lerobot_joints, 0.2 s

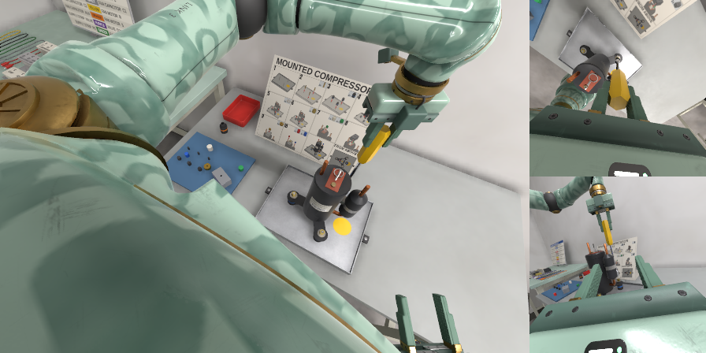R joints -34 12 3 113 150 -62 74, 293 -162 215, 68 69 25, 71 -70 1, 60. L joints 96 24 -90 95 127 -110 -29, 467 80 327, 0 0 -100, 70 -72 0, 28. Torso joints 403. Base. Head 44 59. Camera 94 47 664, 37 36 -86, 69 -72 0
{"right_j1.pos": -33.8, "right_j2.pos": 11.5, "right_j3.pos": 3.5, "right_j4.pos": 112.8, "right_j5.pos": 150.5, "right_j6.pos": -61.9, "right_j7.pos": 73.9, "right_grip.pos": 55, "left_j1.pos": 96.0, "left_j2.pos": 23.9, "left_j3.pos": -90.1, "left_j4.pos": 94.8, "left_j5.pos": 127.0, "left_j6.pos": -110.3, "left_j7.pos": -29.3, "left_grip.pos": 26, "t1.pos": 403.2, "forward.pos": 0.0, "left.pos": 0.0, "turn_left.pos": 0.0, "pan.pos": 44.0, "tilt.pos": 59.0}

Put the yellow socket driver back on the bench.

{"right_j1.pos": -33.8, "right_j2.pos": 11.5, "right_j3.pos": 3.5, "right_j4.pos": 112.7, "right_j5.pos": 150.6, "right_j6.pos": -62.0, "right_j7.pos": 74.0, "right_grip.pos": 55, "left_j1.pos": 96.2, "left_j2.pos": 19.8, "left_j3.pos": -89.9, "left_j4.pos": 93.1, "left_j5.pos": 126.3, "left_j6.pos": -110.6, "left_j7.pos": -30.3, "left_grip.pos": 0, "t1.pos": 403.3, "forward.pos": 0.2, "left.pos": 0.0, "turn_left.pos": 0.0, "pan.pos": 43.9, "tilt.pos": 59.0}
